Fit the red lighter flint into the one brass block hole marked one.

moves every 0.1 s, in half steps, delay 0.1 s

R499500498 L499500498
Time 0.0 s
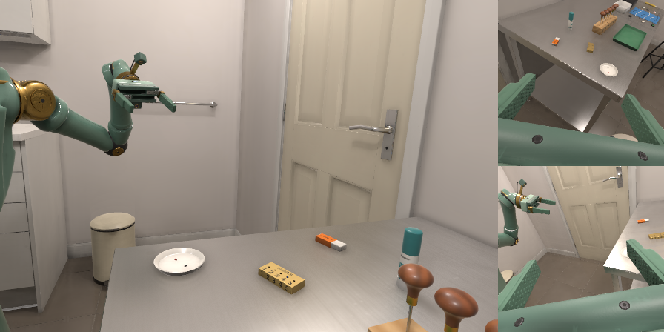C511 R388489326559517579580504440110e316539271 L437503448567543439432503427110e377536519

R501506497 L499506498e497500503
R503518497e485504491 L501518497e493506509
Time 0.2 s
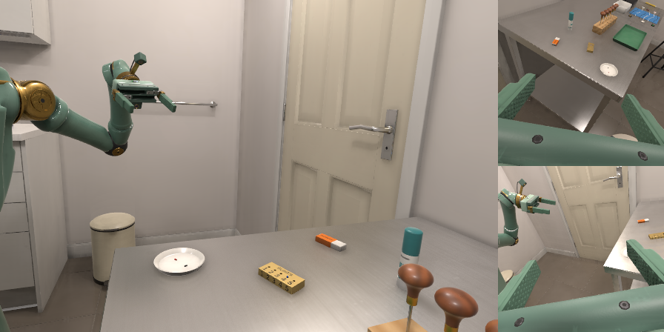C511 R388490326559517579580504440110e316540271 L437504448567543439432503427110e376537520

R503534497501500502500e479512485 L506534498501500502500e487510516
R503546497e482528488 L511554495502500504500e488522513
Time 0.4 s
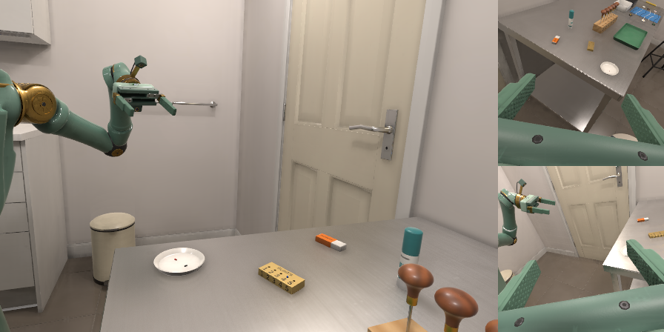C511 R389492326559517579580504440110e314540271 L438506448567543439432503427110e376537520

R502552499e486538493 L519570492502500506500e497538503
R500548500e491540495 L519568492503500507500e506544498
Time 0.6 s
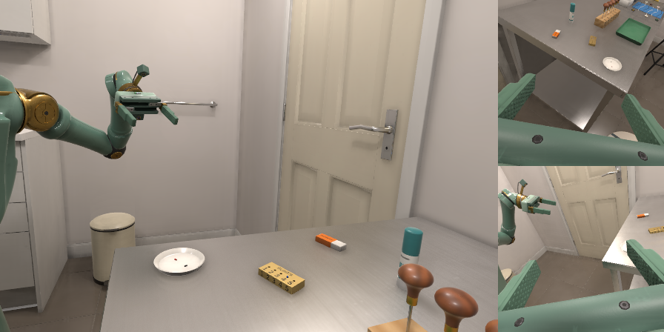C511 R389498326559518579580505440110e312543269 L439514447566545440432502427110e374540522

R499540498e498538494 L515560494502500506500e509542496
R499536498e501536493 L515554494502500506500e512538497
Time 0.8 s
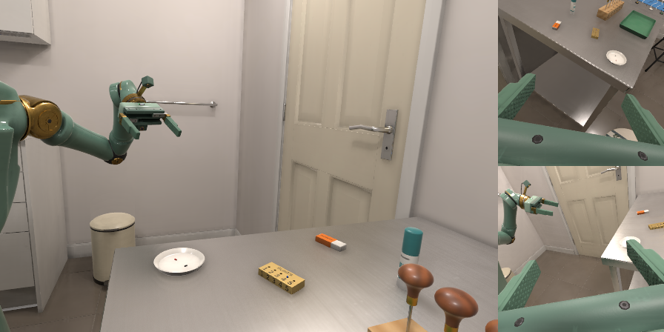C511 R389503326559518579580505440110e311547269 L441521446565547440432501427110e375545521

R499536498e501536493 L515556494502500506500e512538497
R497538499e500540496 L515558494502500506500e512540497
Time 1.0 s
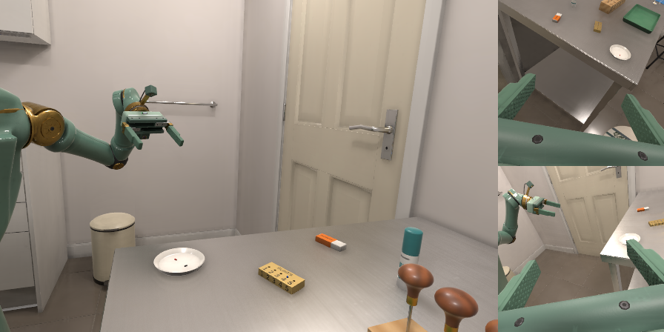C511 R389508326559518579580505440110e311551268 L443528446564549441432500427110e376549521

R496536502e502540495 L515558494502500506500e512540497
R496526502e505534491 L511546495502500506500e515532500
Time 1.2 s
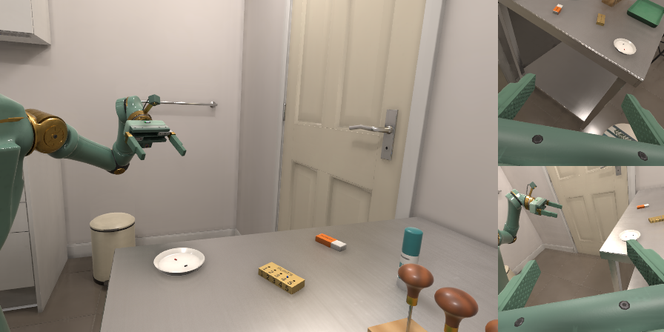C511 R389512326559518579580505440110e311556267 L445534445563551441432499427110e377554521

R496510500499500498500e505518491 L505522496e513518501
R496500500e500504496 Le504504500
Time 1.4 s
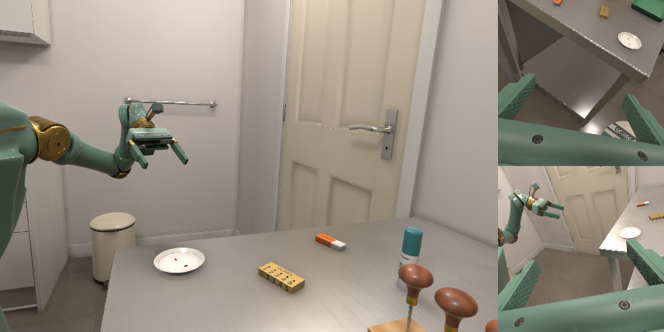C511 R389514326559518579580504440110e312560266 L446539445562552441432498427110e380558521

R496498500e498500501
Re501502502
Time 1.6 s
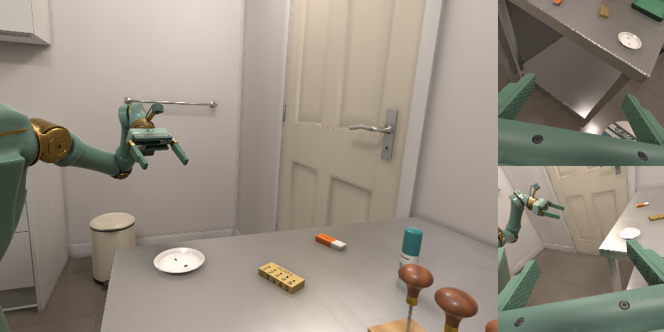C511 R388514326559518579580504440110e312560266 L446539445562552441432498427110e380558521

hold
hold
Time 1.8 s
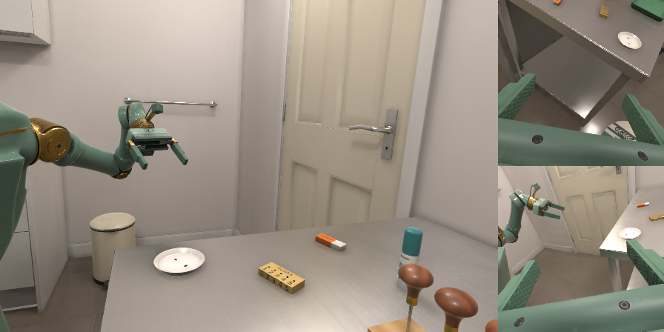C511 R388514326559518579580504440110e312560266 L446539445562552441432498427110e380558521

L500500500e508514493
Le518530480
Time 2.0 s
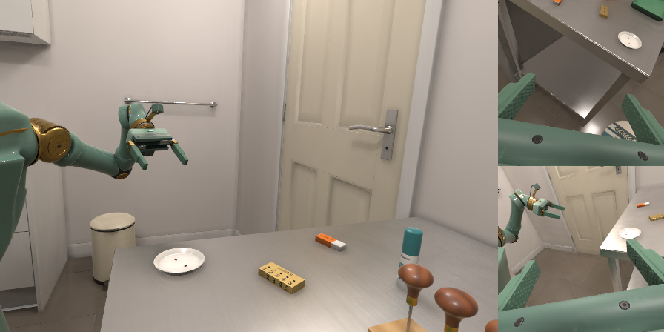C511 R388514326559517579580504440110e312560266 L446539445562552441432498427110e380558521

Le524536473
Le527536470
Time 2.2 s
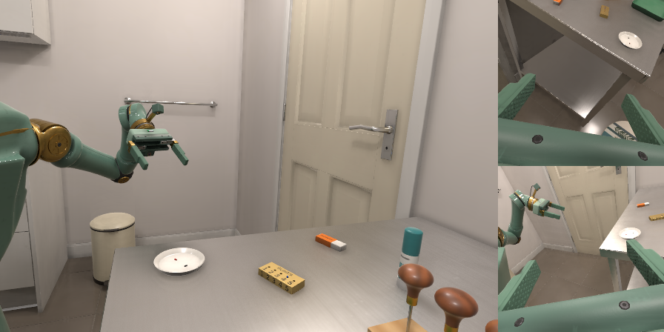C511 R388514326559517579580504440110e312560266 L446539445562552441432498427110e382561519

Le528536467
L499500498500500500460e528532467
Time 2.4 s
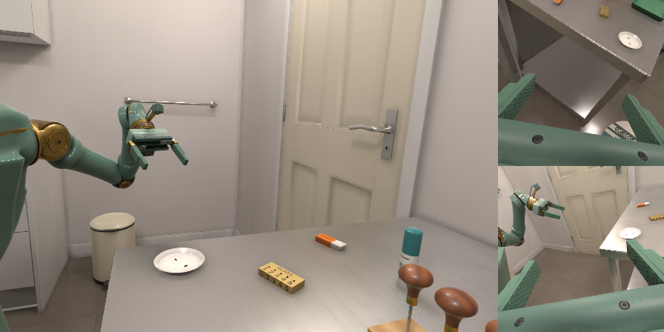C511 R388514326559517579580504440110e312560266 L446539445562552441432498427110e384565515

L503498490502500504460e526508485
L507498480503498507460
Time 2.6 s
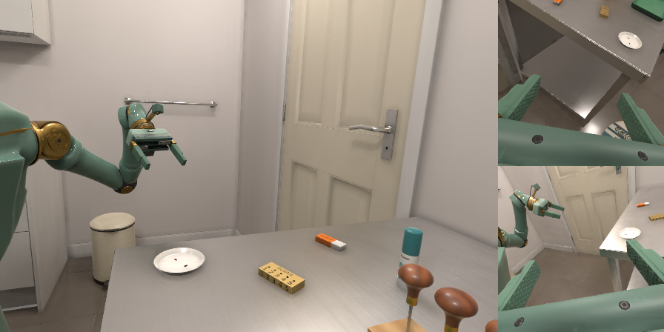C511 R388514326559518579580504440110e312560266 L446539444562552441432498427083e387569511

L513498462507498512460
L515500446509498518466
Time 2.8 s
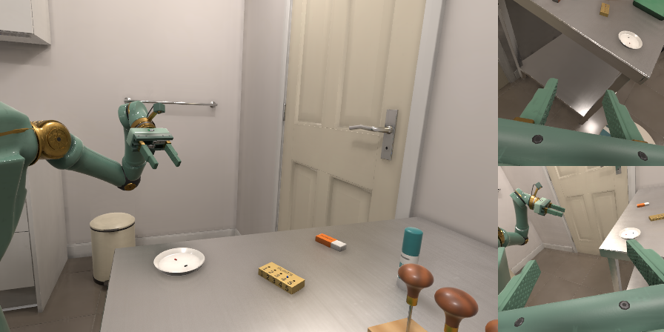C511 R388514326559517579580504440110e312560266 L447539441560556442432497426043e390566512

L516498448509496516500e544392523
L512496456505496513500e538408508
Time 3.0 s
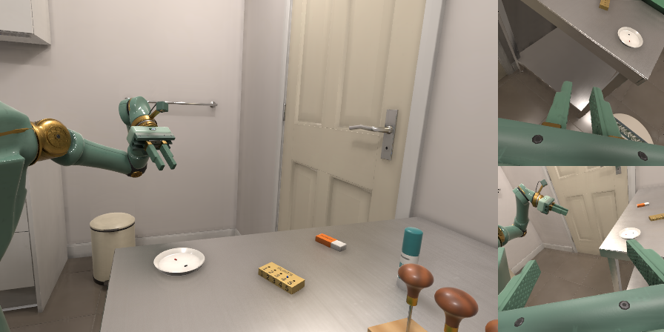C511 R388514326559517579580504440110e312560266 L449539435557562446434495425024e395554516

L512496465505496513500e537432496
L512496467505496513500e550468473
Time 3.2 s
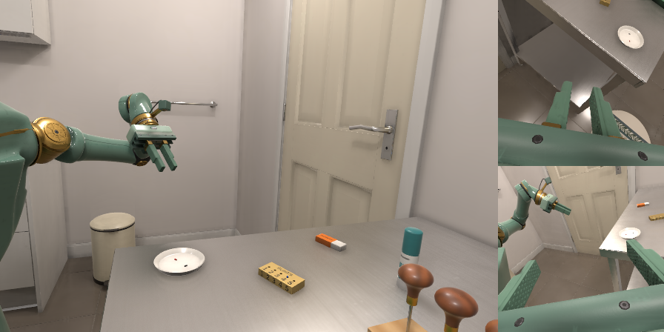C511 R388514326559518579580504440110e312560266 L451539431554566448435494424024e400544517

L514494464505496511500e560494456
L519494447507494517500
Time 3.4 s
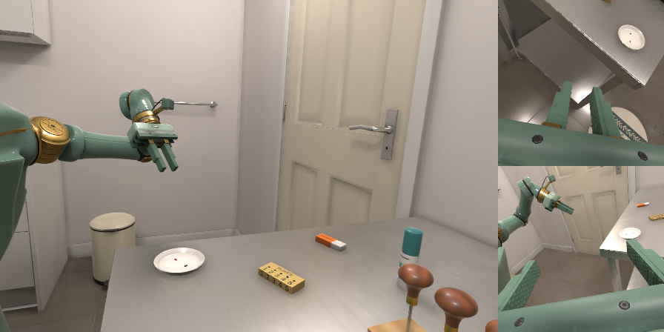C511 R388514326559518579580504440110e312560266 L452538428552570451437492423024e405540514

L527490424514492524500
L531488407518492527500
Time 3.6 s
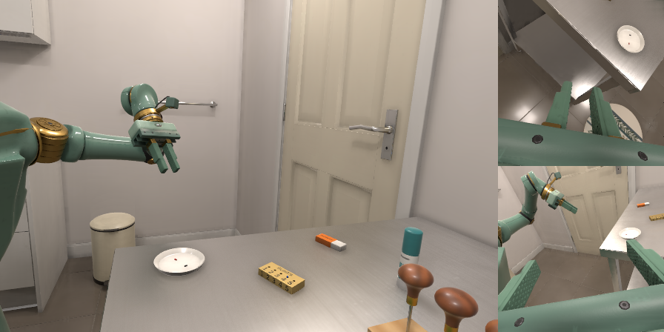C511 R388514327559518579580504440110e312560266 L455538421547575454440490421024e414540506

L533488400518490529500
L532490398521488530500
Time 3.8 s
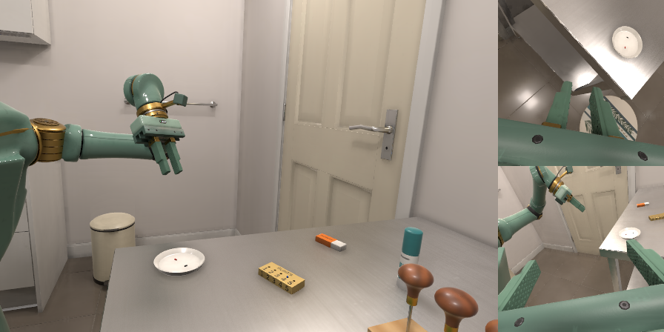C511 R389514326559518579580504440110e312560266 L459537410539584462443489418024e426535493

L534494398520488528500
L534500398515486522500
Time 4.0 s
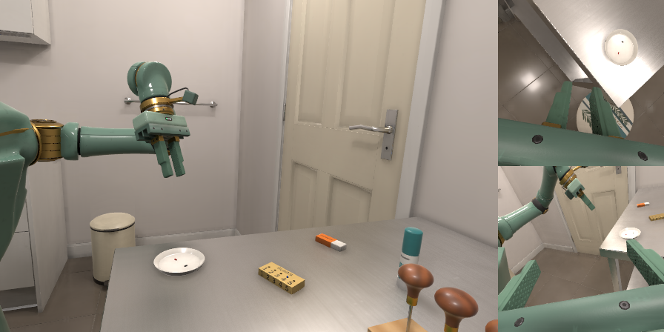C511 R388514326559518579580504440110e312560266 L463536399531591471448490415024e433527479

L531510401510486513500
L530518408508488510500
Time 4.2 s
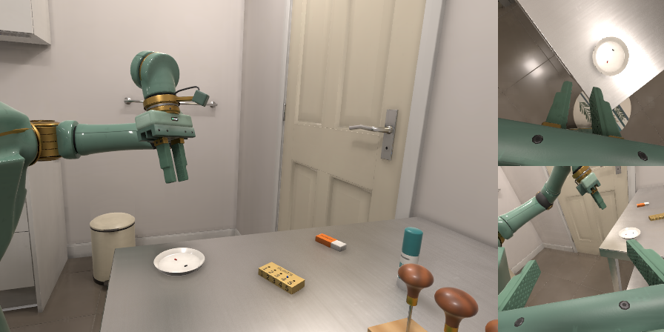C511 R389514326559518579580504440110e312560266 L466536388525594478454492412024e437521464

L528528420510488513500
L521536435513490521500
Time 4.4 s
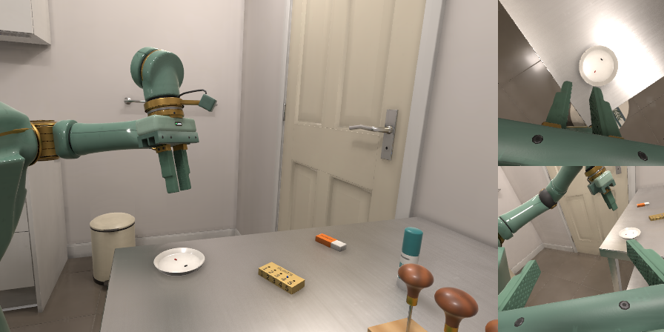C511 R388514326559518579580504440110e312560266 L470538378521596483458494409024e438519452

L515536453517492526500
L511530468516494524500
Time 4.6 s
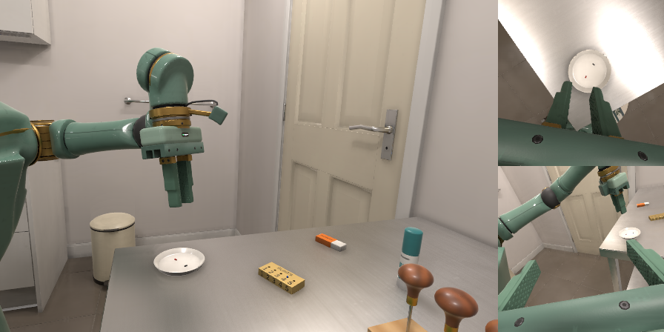C511 R389514326559518579580504440110e312560266 L472542372513599490462496408024e437517440

L506522478513496516500
L502514488508498510500
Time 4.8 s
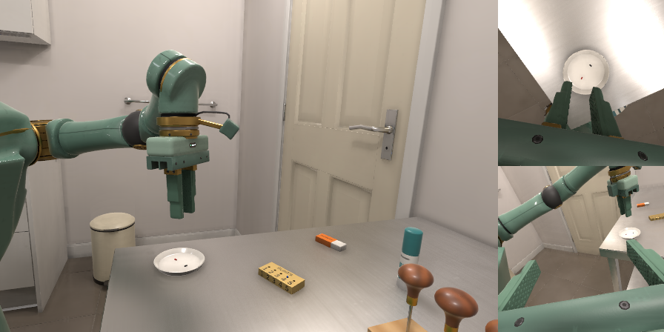C511 R389514326559518579580504440110e312560266 L473545369505600497464499407024e434515430

L500508496
hold
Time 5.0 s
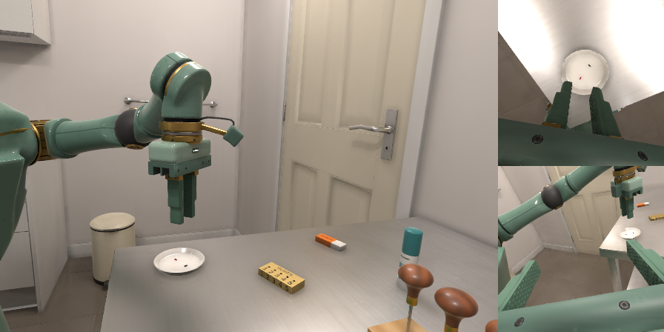C511 R388514326559518579580504440110e312560266 L473546368501600500465500406024e432514425

hold
hold
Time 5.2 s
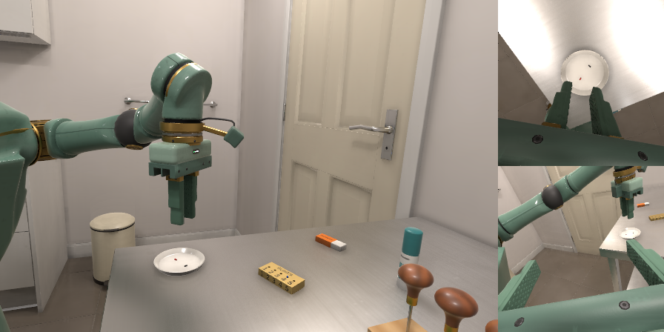C511 R388514326559518579580504440110e312560266 L473546368502600499465500406024e432515424

L497512499498508501492
L497524499500518500500
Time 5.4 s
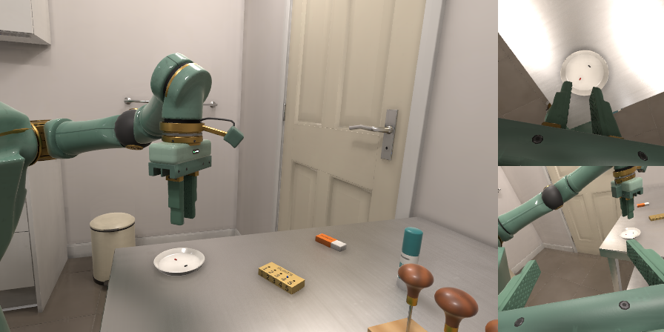C511 R388514326559517579580504440110e312560266 L473547368502600499464500407024e432515425

L495538498500526500500
L492548497500530500500
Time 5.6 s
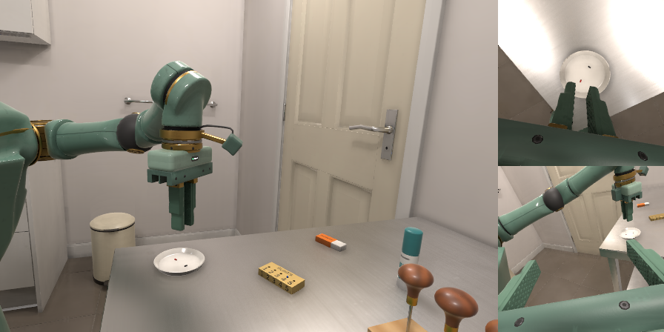C511 R389514326559517579580504440110e312560266 L473550368502600499456500410016e433517425

L495552498500526500500
L495550498500520500500
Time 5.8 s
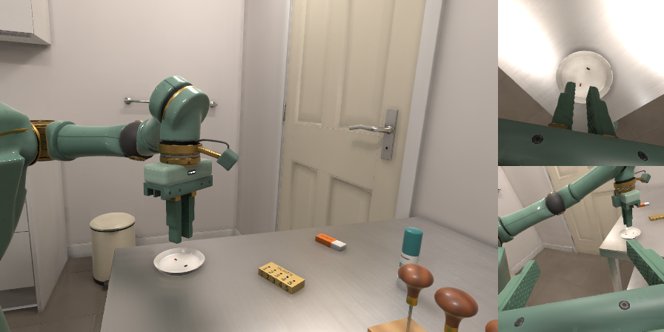C511 R388514326559517579580504440110e312560266 L472558368501600499445500417016e434524427

L497538497500512500500
L499522498
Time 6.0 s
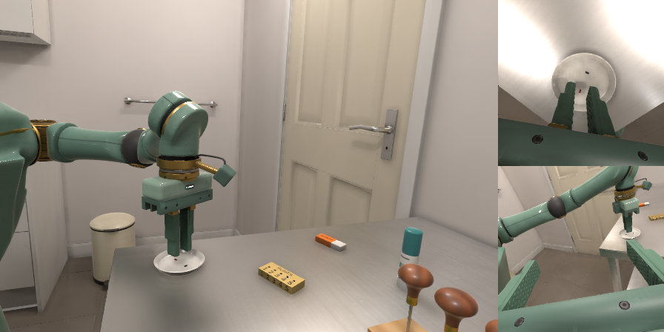C511 R388514326559517579580504440110e312560266 L472562368501600499441500419016e434526427

L497510499
hold
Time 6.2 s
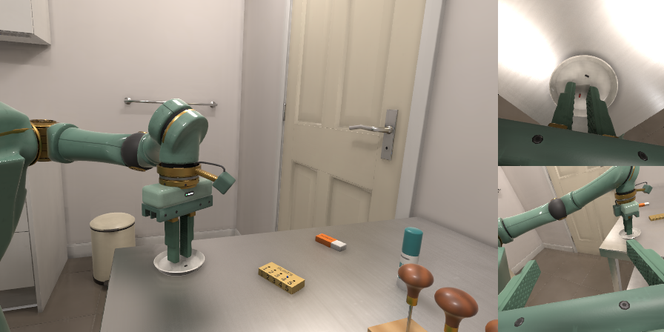C511 R388514326559517579580504440110e312560266 L472564368501600499440500420016e434528427

hold
L500500500500500500493
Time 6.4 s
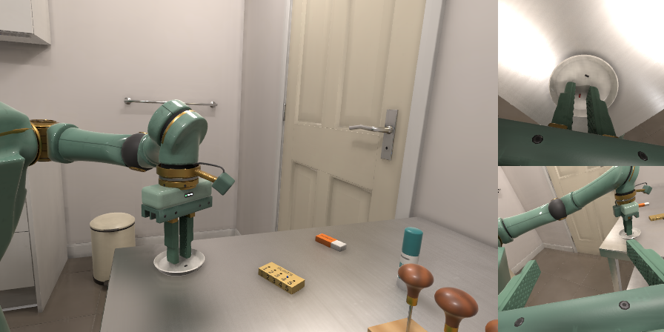C511 R388514326559517579580504440110e312560266 L471564368501600499440500420016e434528428

L501502497
L501504497
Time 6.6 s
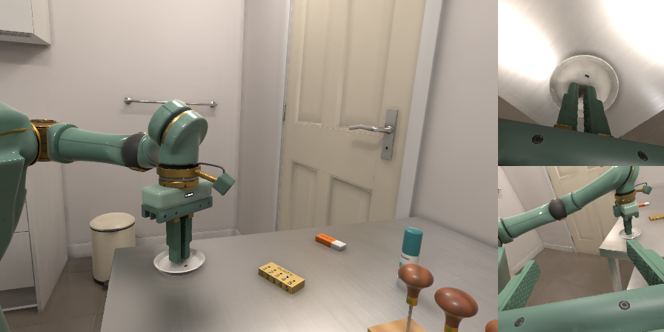C511 R388514326559517579580504440110e312560266 L472564368501600499440500420008e434528428

L499504498
L498504501
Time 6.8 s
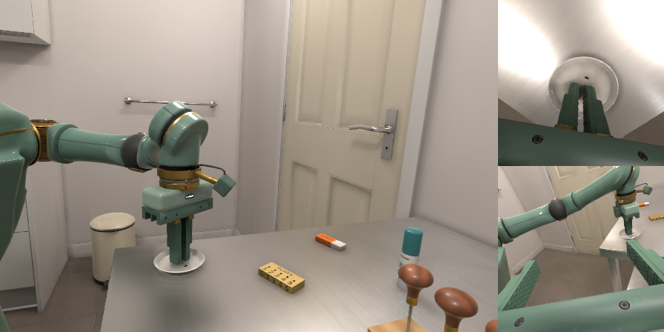C511 R388514326559517579580504440110e312560266 L472565367501600499440500420008e434529427

L498504501
hold
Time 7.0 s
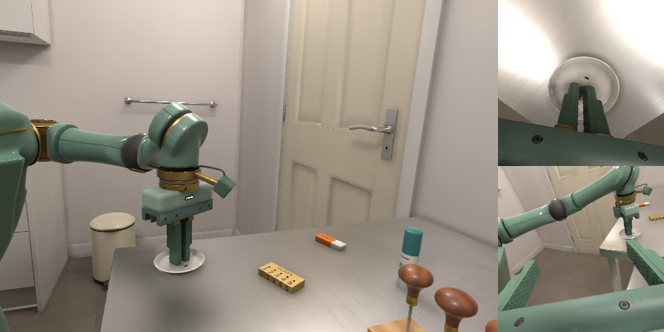C511 R388514326559517579580504440110e312560266 L472565368501600499440500420008e434529427

hold
L499500498500500500497
L500500500
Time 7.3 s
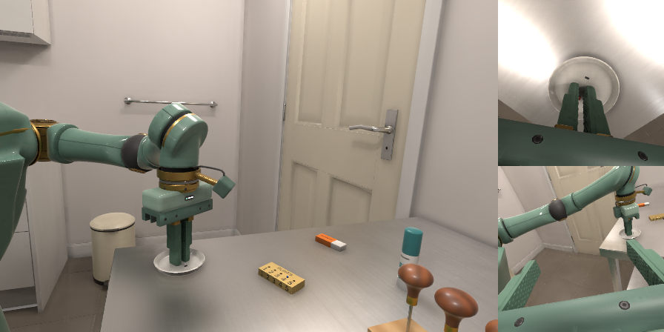C511 R388514326559517579580504440110e312560266 L472565368501600499440500420008e434529427

hold
L500500500500500500497
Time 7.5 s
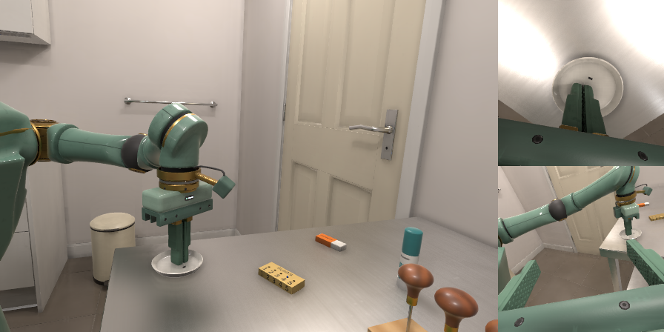C511 R388514326559517579580504440110e312560266 L472565368501600499440500420002e434529427

hold
hold
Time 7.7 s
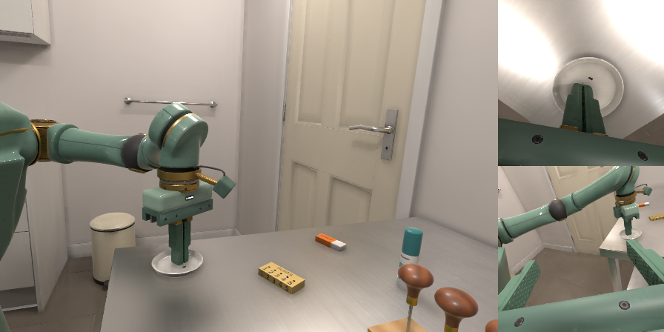C511 R388514326559517579580504440110e312560266 L472565368501600499440500420001e434529428

L500500500500500500507
hold
